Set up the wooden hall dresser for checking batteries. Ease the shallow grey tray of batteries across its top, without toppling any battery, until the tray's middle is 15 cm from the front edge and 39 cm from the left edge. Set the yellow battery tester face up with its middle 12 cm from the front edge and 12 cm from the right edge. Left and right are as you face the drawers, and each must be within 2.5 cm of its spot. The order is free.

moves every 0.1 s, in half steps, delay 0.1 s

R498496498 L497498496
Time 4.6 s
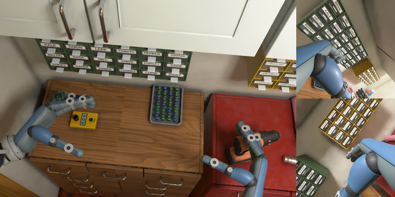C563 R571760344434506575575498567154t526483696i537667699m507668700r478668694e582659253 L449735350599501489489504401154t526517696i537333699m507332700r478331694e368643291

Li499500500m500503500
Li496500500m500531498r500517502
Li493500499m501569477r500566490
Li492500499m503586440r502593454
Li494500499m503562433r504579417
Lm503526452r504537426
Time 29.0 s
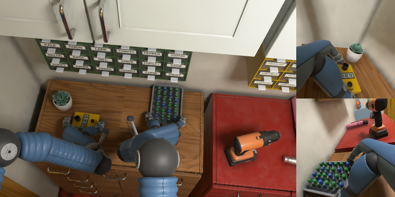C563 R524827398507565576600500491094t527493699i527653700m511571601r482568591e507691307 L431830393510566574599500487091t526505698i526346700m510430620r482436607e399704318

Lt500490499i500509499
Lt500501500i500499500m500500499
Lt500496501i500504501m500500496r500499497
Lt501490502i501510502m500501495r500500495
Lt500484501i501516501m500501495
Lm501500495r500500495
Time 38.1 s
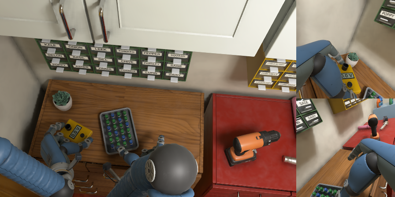C563 R496800356479564574597501526107t527485697i526664698m511570619r482565606e516662293 L426806370535566566588501452078t526496699i526355700m511428601r481431590e384672310

R623426514 L629492499500540498500
R623428514504502499500 L629492499500540498500
R625428514 L631492501500540498500
R625430512 L631492501500540498500
R625428512e577458413 L631492501500540498500
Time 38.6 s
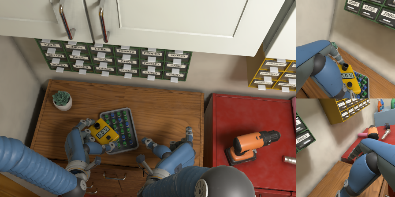C563 R525785360478562575596501527107t527485697i526664698m511570619r482565606e540649276 L457805370553566552570500428078t526496699i526355700m511428601r481431590e392672309

R625428512504504497500e571464412 L629492501500542498500
R625426514e565470413 L630492503500540498500
R623428514e563476415 L630492503500540498500
R619428515504502497500e556482420 L633492503500540498500
R608436510 L631490503502540498500
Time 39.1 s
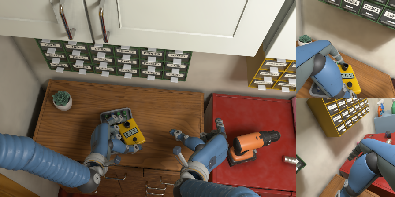C563 R549772363478561576596501527107t527485697i526664698m511570619r482565606e557640254 L484805370565567536549500413078t526496699i526355700m511428601r481431590e397675308

R596444508 L631492503502540500500
R575454506 L629498501502540500500e522556517
R555462505502504498500 L627508501500538498500e514576528
R535474504 L615532503500538498500e513598535
R518482502 L601556503501538496500
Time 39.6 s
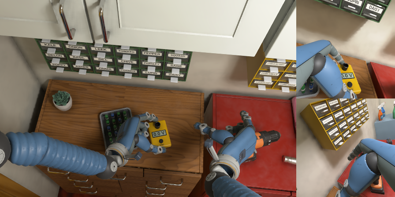C563 R572760366478560576596501528107t527485697i526664698m511570619r482565606e564636240 L516806370573567514519500402078t526496699i526355700m511428601r481431590e402682310

L581576501501536496500
R502494500 L562584498501530496500
L538578497502520498500
L520568495502512498500
L508552497
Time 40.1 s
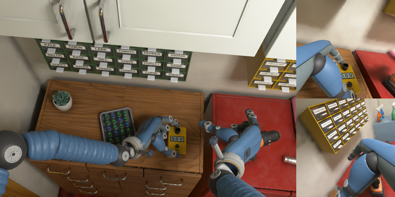C563 R575758367479560577596500526107t527485697i526664698m511570619r482565606e564636239 L533819369574567495495499400078t526496699i526355700m511428601r481431590e403704317

L501540496
L498526498502498498500
L496514499
L496506499
hold
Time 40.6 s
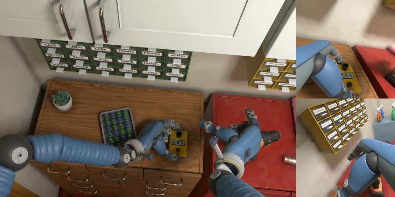C563 R575758367479560577597500526107t527485697i526664698m511570619r482565606e564636239 L535830369574566493491500400078t526496699i526355700m511428601r481431590e403715318

hold
Lt501489501i501510501
Lt500496500i500503500
Lt500501500i500499500
Lt500502500i500498500
Lt500503500i500497500
Lt500504500i500496500
L498498498t500506500i500493500m500502508r501503507
Lt500506500i500494500m500501509r500502508
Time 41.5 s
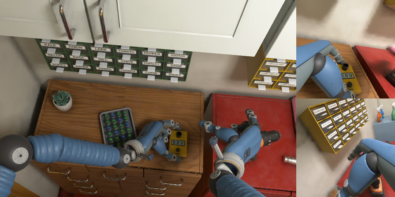C563 R575758367479560577597500526107t527485697i526664698m511570619r482565606e564636239 L535830369575566493491500400084t526500698i526351700m511428601r481431590e403715318

Li500496500m500499511r500502508
Lm500500510r500501509
Lm500500509
L496494497m500501506r501501506
L492488497
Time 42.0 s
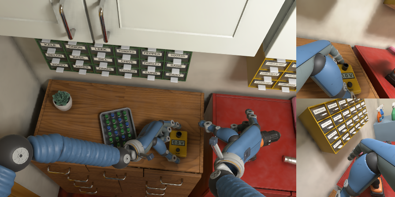C563 R575758367479560577597500526107t527485697i526664698m511570619r482565606e564636239 L535830369575566493491500400093t526506698i526345700m511430615r481435602e403715318

L486472500
L476454501
L464432501500498498500
L452416500500496498500
L441406500499492496500
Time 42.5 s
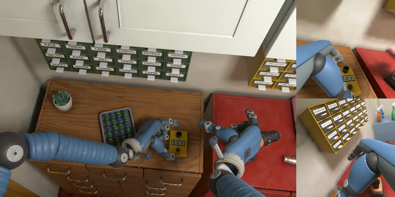C563 R575758367479560577597500526107t527485697i526664698m511570619r482565606e564636239 L532824369575566494492500400093t526506698i526345700m511430619r482435606e400709319

L437404500499488494500
L441412500499486492500
L450422501499488492500
L462438499499490494500
L470452500
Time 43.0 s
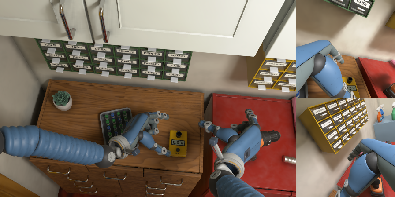C563 R575758367479560577596500526107t527485697i526664698m511570619r482565606e564636239 L522807370577563501501501400093t526506698i526345700m511430619r482435606e390692318

L480470499498496498500
L486480500
hold
hold
hold
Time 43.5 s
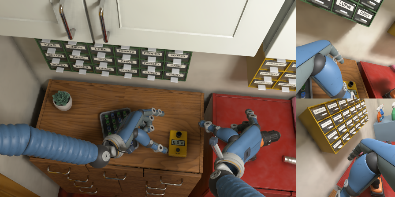C563 R575758367479560577597500526107t527485697i526664698m511570619r482565606e564636239 L517799371578562504505500400093t526506698i526345700m511430619r482435606e387687317

hold
hold
hold
hold
hold
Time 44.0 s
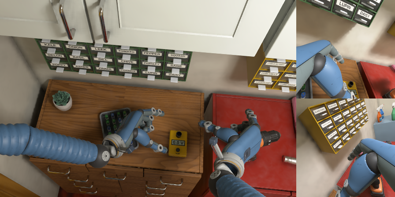C563 R575758367479560577597500526107t527485697i526664698m511570619r482565606e564636239 L517799371579562504505500400093t526506698i526345700m511430619r482435606e387687317

hold
hold
hold
hold
hold
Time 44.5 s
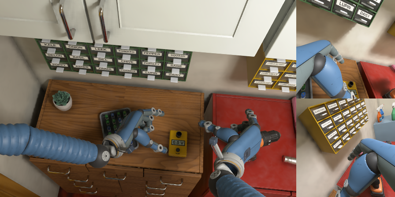C563 R575758367479560577597500526107t527485697i526664698m511570619r482565606e564636239 L517799371579562504505500400093t526506698i526345700m511430619r482435606e387687317

done
